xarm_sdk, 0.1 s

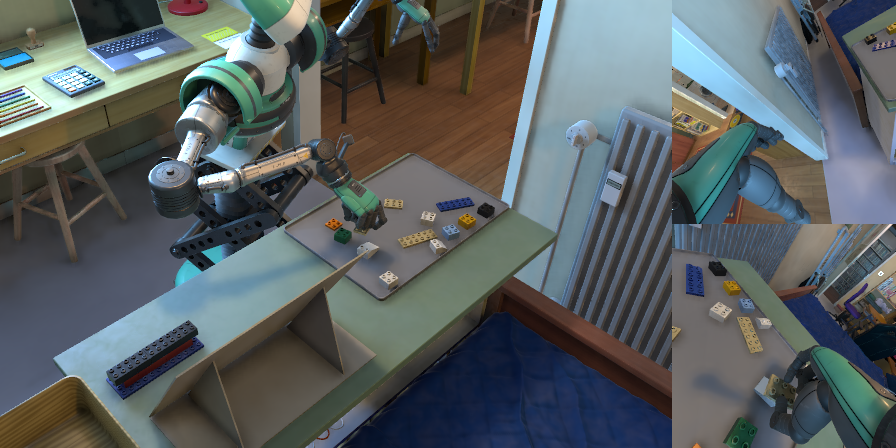R 471 -266 73, 0 0 -100, 100 -8 0, 11, tips 17 29 106, 18 64 108, 6 45 63, -10 43 56, -22 42 51. L 362 436 212, 0 0 -100, -100 0 0, 96, tips 15 12 123, 21 -106 124, 4 -106 125, -13 -107 122, -28 -104 102. Base. Camera 876 -1442 1115, -29 71 -64, 92 38 1
right.set_servo_cartesian([471.2, -265.6, 72.7, -180.0, -0.3, 85.2])
right.set_gripper_position(98)
right.move_thumb(17.5, 28.8, 106.4)
right.move_index(17.7, 64.5, 107.6)
right.move_middle(6.2, 45.3, 62.6)
right.move_ring(-10.5, 42.5, 55.9)
right.move_little(-22.0, 41.7, 50.8)
left.set_servo_cartesian([361.9, 436.2, 211.9, 180.0, -0.1, -90.1])
left.set_gripper_position(850)
left.move_thumb(15.0, 12.0, 123.1)
left.move_index(21.1, -105.7, 124.2)
left.move_middle(4.0, -106.2, 125.3)
left.move_ring(-12.5, -106.9, 121.5)
left.move_little(-28.1, -104.4, 102.2)
base.move(0.0, 0.0, 0.0)

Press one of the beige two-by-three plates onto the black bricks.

right.set_servo_cartesian([450.7, -315.8, 76.4, -179.5, -0.2, 82.2])
right.set_gripper_position(0)
right.move_thumb(17.6, 33.5, 104.2)
right.move_index(17.9, 59.4, 105.4)
right.move_middle(6.2, 44.5, 63.0)
right.move_ring(-10.7, 42.7, 55.6)
right.move_little(-21.3, 40.9, 51.3)
left.set_servo_cartesian([361.9, 436.4, 211.9, 180.0, 0.0, -90.1])
base.move(-0.1, 0.2, 0.0)
